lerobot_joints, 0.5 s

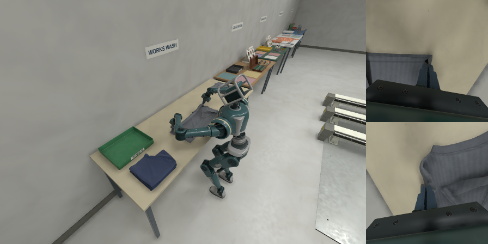R joints 90 66 -91 108 -107 75 -44, 506 -332 101, 37 -5 -93, -93 4 -37, 3. L joints 93 50 -102 102 -107 68 -36, 537 235 59, 36 0 -93, 93 -4 36, 3. Torso joints 321. Base. Camera -269 1129 1110, 47 -62 -62, -81 -59 -2
{"right_j1.pos": 90.5, "right_j2.pos": 66.5, "right_j3.pos": -90.9, "right_j4.pos": 107.9, "right_j5.pos": -106.6, "right_j6.pos": 75.5, "right_j7.pos": -43.7, "right_grip.pos": 2, "left_j1.pos": 93.2, "left_j2.pos": 50.3, "left_j3.pos": -101.9, "left_j4.pos": 102.0, "left_j5.pos": -107.5, "left_j6.pos": 67.7, "left_j7.pos": -35.8, "left_grip.pos": 3, "t1.pos": 321.4, "forward.pos": 0.0, "left.pos": 0.0, "turn_left.pos": 0.0}

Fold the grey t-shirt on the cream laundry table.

{"right_j1.pos": 84.6, "right_j2.pos": 76.3, "right_j3.pos": -92.0, "right_j4.pos": 121.7, "right_j5.pos": -117.7, "right_j6.pos": 66.0, "right_j7.pos": -28.3, "right_grip.pos": 3, "left_j1.pos": 90.5, "left_j2.pos": 55.7, "left_j3.pos": -103.6, "left_j4.pos": 112.6, "left_j5.pos": -121.2, "left_j6.pos": 63.5, "left_j7.pos": -25.8, "left_grip.pos": 2, "t1.pos": 321.4, "forward.pos": 0.0, "left.pos": 0.0, "turn_left.pos": 0.0}
